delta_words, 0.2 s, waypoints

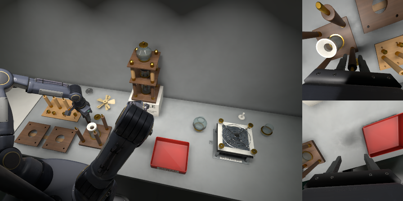R -84 906 531, 0 100 1, 90 0 -43, 72. L -415 971 688, 0 100 0, -80 0 60, 34. Base. Camera 1887, -2 77 64, 100 2 0

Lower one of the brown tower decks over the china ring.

R right 0 L up 80 tipaway 0 B500500500
